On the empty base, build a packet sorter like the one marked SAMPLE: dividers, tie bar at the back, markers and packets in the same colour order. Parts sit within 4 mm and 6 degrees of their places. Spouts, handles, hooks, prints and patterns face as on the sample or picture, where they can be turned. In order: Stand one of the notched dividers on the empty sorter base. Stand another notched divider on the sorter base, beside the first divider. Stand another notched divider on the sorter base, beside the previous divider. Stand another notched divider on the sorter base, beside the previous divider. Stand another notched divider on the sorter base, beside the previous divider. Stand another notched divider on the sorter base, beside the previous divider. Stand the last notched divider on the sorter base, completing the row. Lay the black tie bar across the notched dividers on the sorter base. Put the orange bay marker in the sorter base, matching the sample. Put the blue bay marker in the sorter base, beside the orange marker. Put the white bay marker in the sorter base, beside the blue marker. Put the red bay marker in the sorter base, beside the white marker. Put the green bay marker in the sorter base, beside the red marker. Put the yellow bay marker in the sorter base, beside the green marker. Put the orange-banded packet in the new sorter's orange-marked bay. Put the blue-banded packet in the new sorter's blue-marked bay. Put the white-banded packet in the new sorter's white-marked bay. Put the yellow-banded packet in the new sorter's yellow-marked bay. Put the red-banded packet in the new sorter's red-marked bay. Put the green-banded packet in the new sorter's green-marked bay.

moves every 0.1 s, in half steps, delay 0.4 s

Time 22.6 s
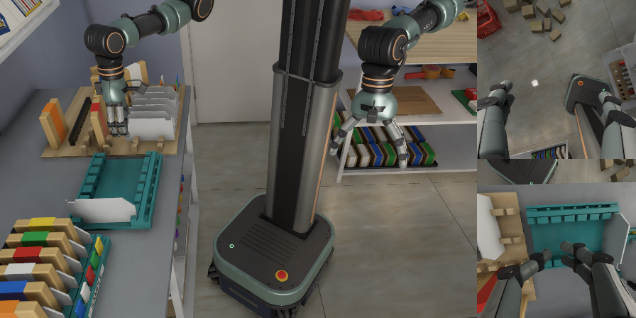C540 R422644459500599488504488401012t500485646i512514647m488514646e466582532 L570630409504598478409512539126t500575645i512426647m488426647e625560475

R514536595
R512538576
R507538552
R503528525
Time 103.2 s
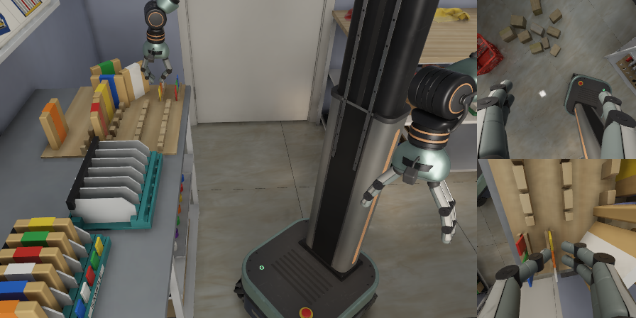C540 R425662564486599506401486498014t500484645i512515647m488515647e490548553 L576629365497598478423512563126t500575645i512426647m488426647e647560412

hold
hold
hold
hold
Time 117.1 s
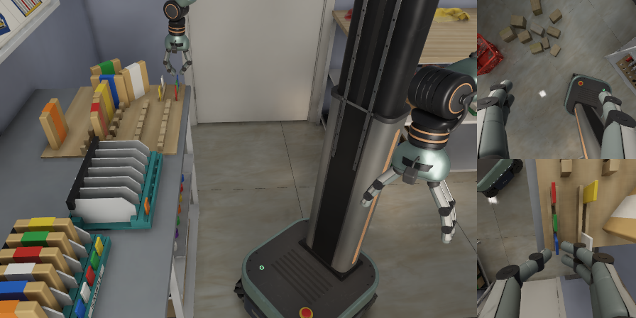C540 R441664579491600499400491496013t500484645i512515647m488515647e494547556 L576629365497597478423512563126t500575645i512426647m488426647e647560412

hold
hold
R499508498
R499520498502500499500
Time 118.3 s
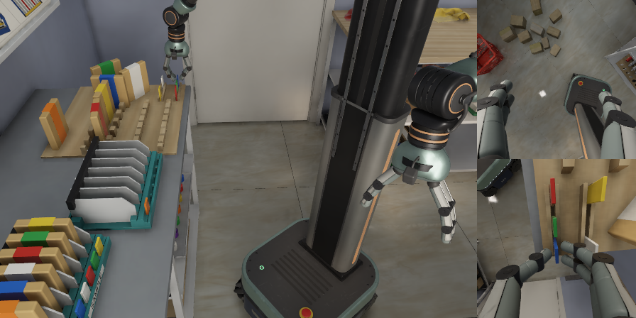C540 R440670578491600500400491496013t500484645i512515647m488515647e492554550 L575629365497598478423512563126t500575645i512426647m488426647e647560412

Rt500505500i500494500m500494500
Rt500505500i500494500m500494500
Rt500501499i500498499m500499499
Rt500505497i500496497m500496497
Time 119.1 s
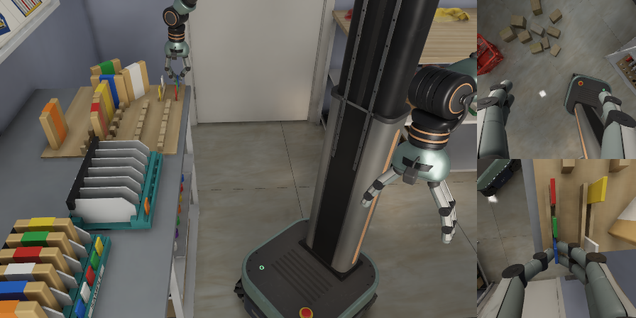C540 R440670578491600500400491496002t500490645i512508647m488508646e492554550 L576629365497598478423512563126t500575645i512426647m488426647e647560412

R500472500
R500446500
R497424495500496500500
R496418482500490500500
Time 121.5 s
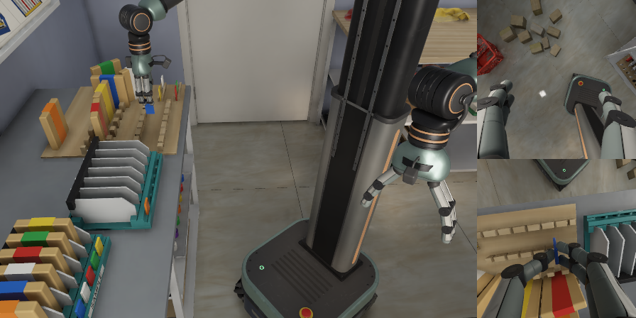C540 R430646489501600491507491401000t500490645i512507646m488508647e492564539 L576629365497597478423512563126t500575645i512426647m488426647e647560412

R512506386498430501500
R517506386500426500500
R519508387500422500500
R522510388500420500500
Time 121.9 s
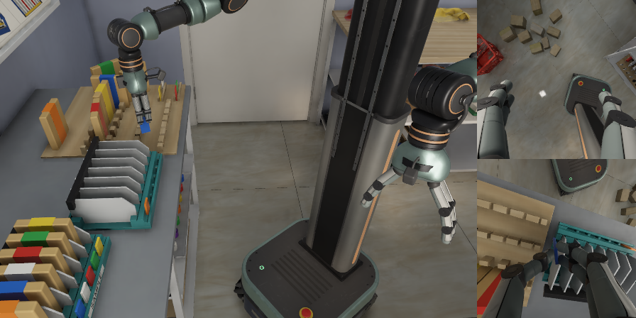C540 R431647466505600492549491413000t500490645i512507646m488508647e493577515 L575629364498598478423512563126t500575645i512426647m488426647e647560412

R525514393498420501500
R526518397498420501500
R523528414498432501500
R518536434500448500500
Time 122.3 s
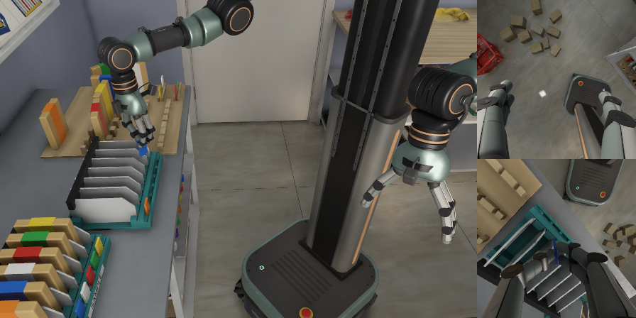C540 R435649442509600496587490451000t500490645i512507646m488508647e494581490 L575630364498598478423512563126t500575645i512426647m488426647e647560412

R512544464500468500500
R506540484498486501500
R503526496498496501500
hold
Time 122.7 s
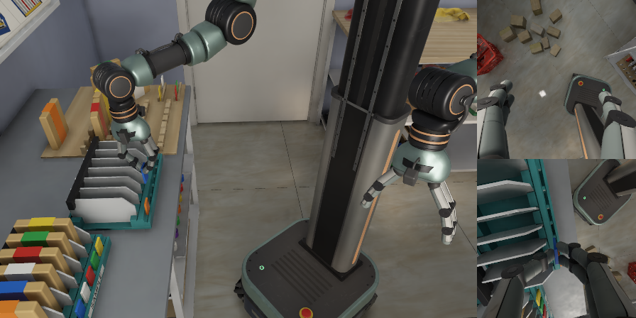C540 R440656423510599500599490500000t500490645i512507646m488508647e494578472 L576630364497598478423512563126t500575645i512426647m488426647e647560412

hold
hold
hold
hold
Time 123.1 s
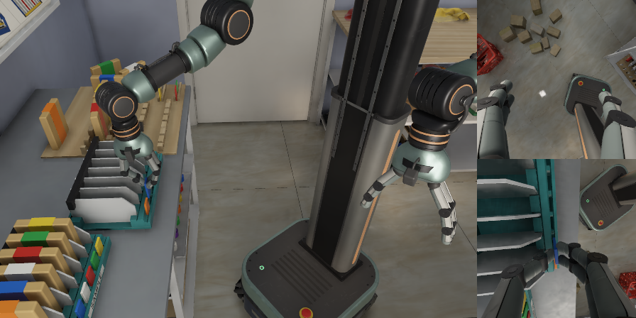C540 R440661421510600500599490504000t500490645i512507646m488508647e492577469 L575630364497598478423512563126t500575645i512426647m488426647e647560412

R500500504
R501500506
hold
hold
hold
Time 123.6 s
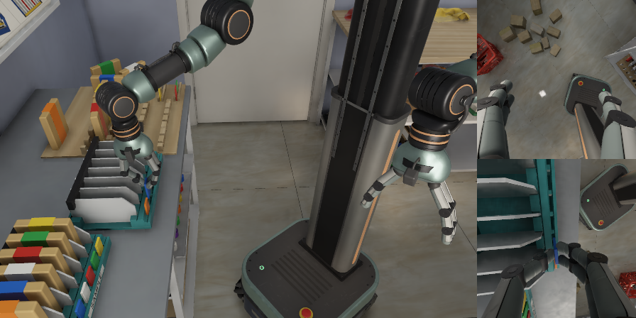C540 R440661422510600500599490504000t500490645i512507646m488508647e492577469 L575630364497598478423512563126t500575645i512426647m488426647e647560412

R500506500500506500500
R498514501500512500500
R498522501i500493497m500492496
R501526502
R501530502
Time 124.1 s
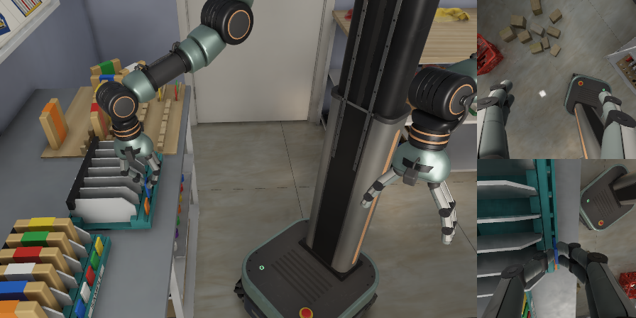C540 R440662422510600500600490501000t500490645i512507646m488508647e492577469 L576630364497598478423512563126t500575645i512426647m488426647e647560412

R501526502
R501516502
R501504502
hold
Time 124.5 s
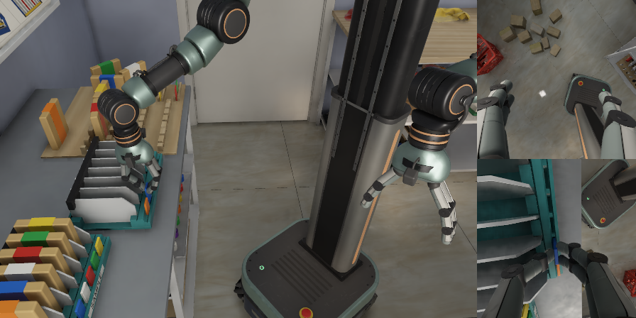C540 R440668422510600500599490498000t500490645i512507646m488508646e490575468 L575630364497598478423512563126t500575645i512426647m488426647e647560412

hold
Rt500505498i500496499m500496499
Rt500501500i500499500m500500501
Rt500498500i500501500m500502500
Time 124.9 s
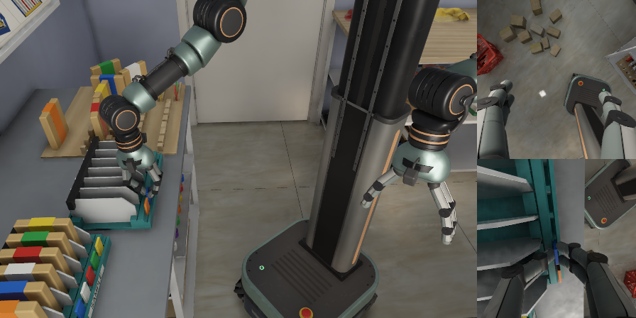C540 R440669422510600500600490499000t500490645i512507646m488508646e489574467 L576630364497598478423512563126t500575645i512426647m488426647e647560412

Rt500497500i500503500m500502500
Rt500496499i500504499m500504499
Rt500496500i500504500
Rt500498500i500505500m500504500
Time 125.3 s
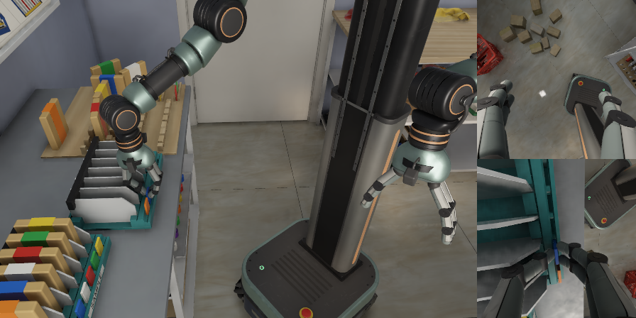C540 R440669422510600500600490498003t500489646i512508647m488510647e489575467 L575630364497598478423512563126t500575645i512426647m488426647e647560412

Rt500499500
Rt500499500
hold
hold
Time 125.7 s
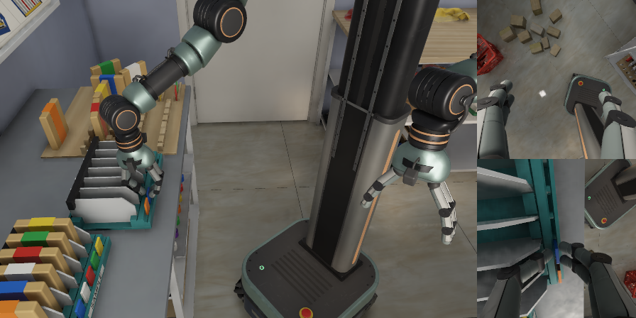C540 R440669422510600500600490498011t500485645i512513647m488513646e489575467 L575630364497598478423512563126t500575645i512426647m488426647e647560412

hold
hold
R501476502
R501450502
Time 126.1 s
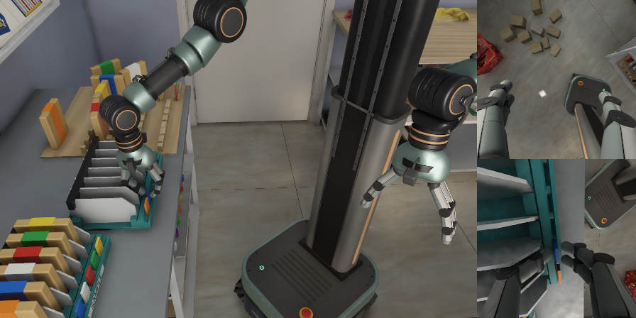C540 R440669422510600500600490498014t500484645i512515647m488514647e489575467 L575630364497598478423512563126t500575645i512426647m488426647e647560412

R503428507500502500500
R509418518500506500500
R513422541500514500500
R517434563499522498500
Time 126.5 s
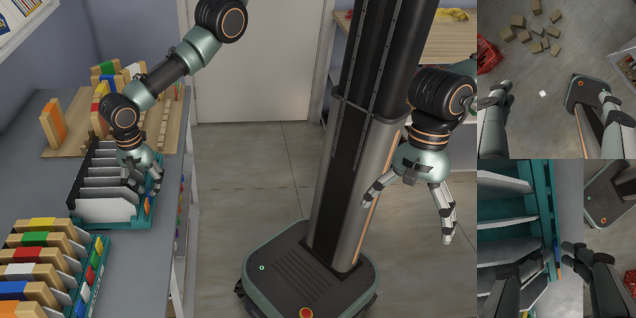C540 R439665422510600499600490498014t500484645i512515647m488515647e491576469 L575630364498598478423512563126t500575645i512426647m488426647e647560412

R521458587499530498500
R525478603498536496500
R525494614498544496500
R521500614496550497500
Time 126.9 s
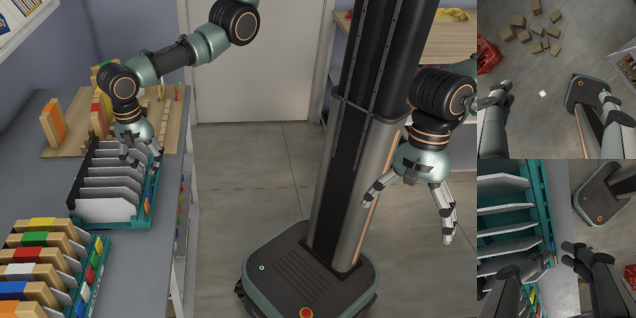C540 R442649429509600498599491489014t500484645i512515647m488515647e498581478 L576630364497598478423512563126t500575645i512426647m488426647e647560412

R515504617497556499500
R510504615497562499500
R505504613497568499500
R501506615497576499500
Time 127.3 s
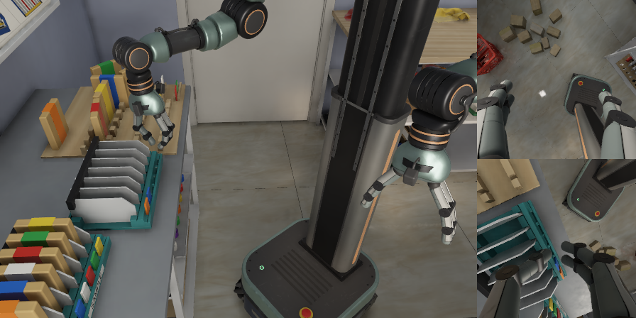C540 R447647451509599494591489460014t500484645i512515647m488515647e504582503 L576630364497598478423512563126t500575645i512426647m488426647e647560412

R494508613496582500500
R489510613496586500500
R487508608496586502500
R487510608498588501500
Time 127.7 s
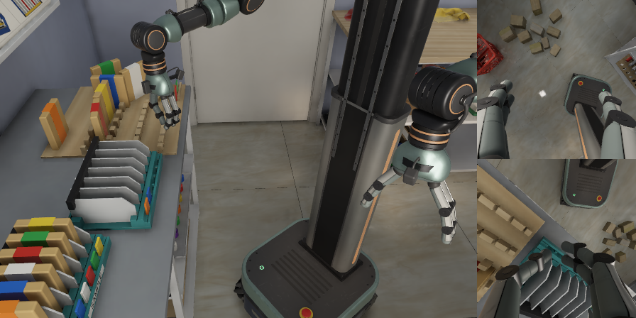C540 R448648474505599488563488423014t500484645i512515647m488515647e503573531 L576630364497598478423512563126t500575645i512426647m488426647e647560412

R486510611498592501500
R484510611497592504500
R483508610497590504500
R484510607499588503500
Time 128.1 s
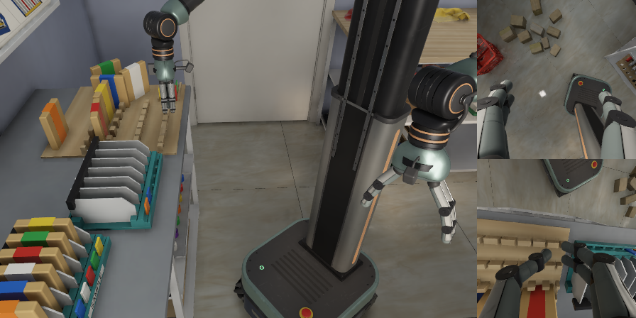C540 R445650500495599485499485401014t500484645i512515647m488515647e499555552 L576629365497598478423512563126t500575645i512426647m488426647e647560412

R482510611499584503500
R481510609499578503500
R478510608501570502500
R475512607501564502500
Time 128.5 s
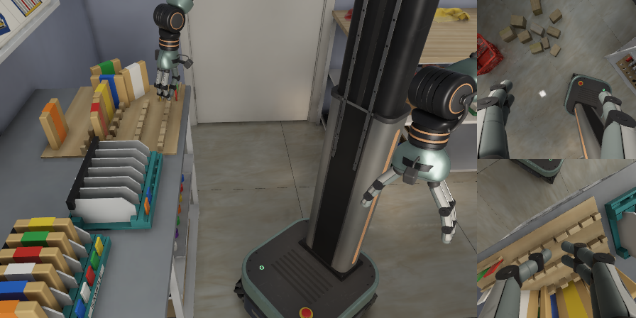C540 R442652520486598489447484417014t500484645i512515647m488515647e494539561 L576629365497598478423512563126t500575645i512426647m488426647e647560412

R474514603501554502500
R470514605501548502500
R467514604501540502500
R466514602501534502500
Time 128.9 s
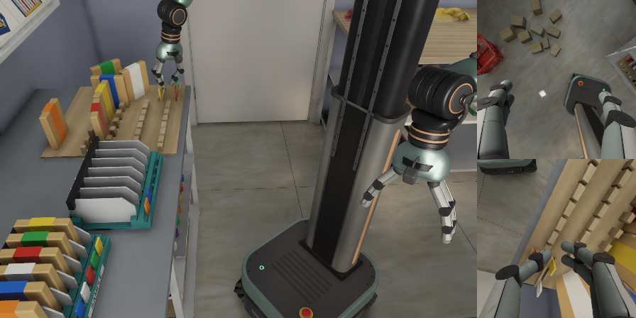C540 R436655546481598499411482458014t500484645i512515647m488515647e492534562 L576629365497598478423512563126t500575645i512426647m488426647e647560412

R468520595501530502500
R472524582501524502500
R482530555501516502500
R490530531501510502500
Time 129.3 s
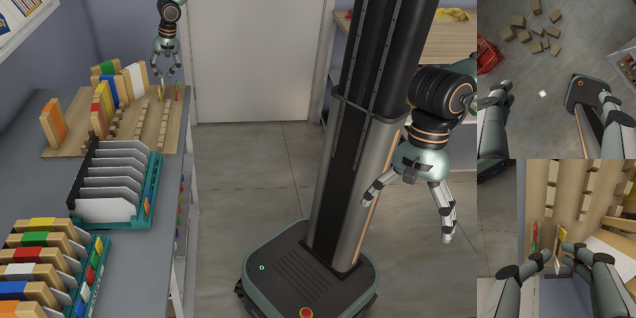C540 R430658565481598503403482481014t500484645i512515647m488515647e492540560 L576629365497598478423512563126t500575645i512426647m488426647e647560412

R497520512
hold
hold
hold
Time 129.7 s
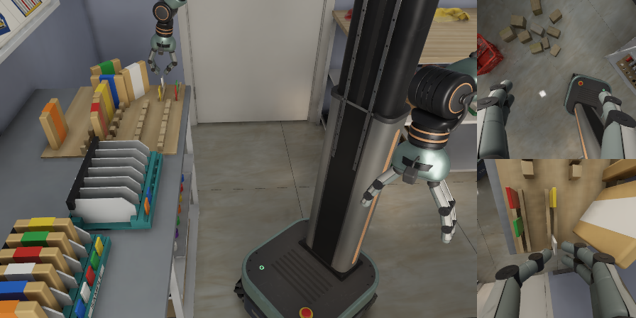C540 R426664577480598505402481494014t500484645i512515647m488515647e490551551 L575629365497597478423512563126t500575645i512426647m488426647e647560412

hold
hold
R501496497
hold
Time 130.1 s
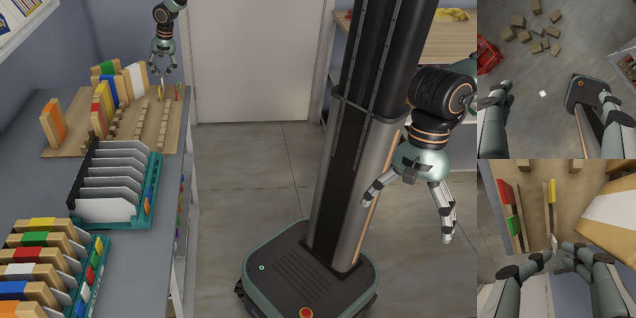C540 R426665578480598506402480495014t500484645i512515647m488515647e489553549 L576629365497598478423512563126t500575645i512426647m488426647e647560412

hold
R501498497
hold
R501500497
R500508500
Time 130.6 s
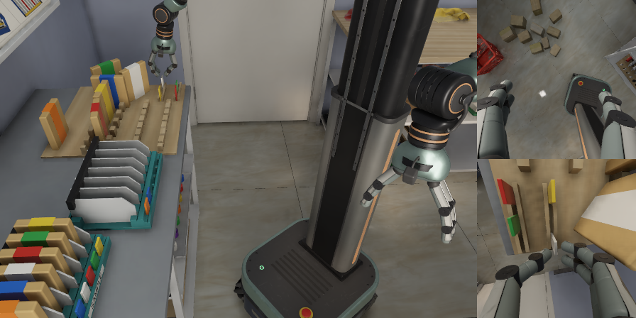C540 R426665578480598506402480495014t500484645i512515647m488515647e489552550 L576629365497598478423512563126t500575645i512426647m488426647e647560412

R499518498
R498522496500502500500
R500520496
R501512497
hold
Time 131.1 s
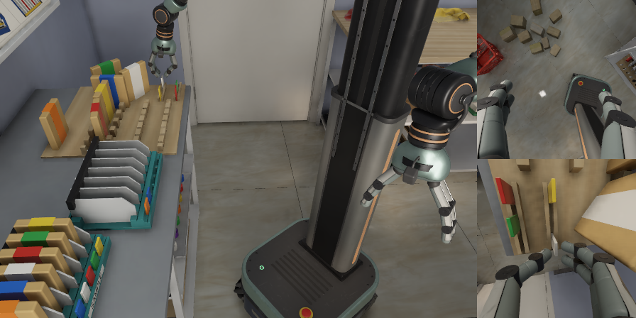C540 R425668577480598506402480495014t500484645i512515647m488515647e488555547 L576629365497597478423512563126t500575645i512426647m488426647e647560412

hold
Rt500503500i500495500m500496500
Rt500504500m500495500
Rt500504500i500495500m500495500
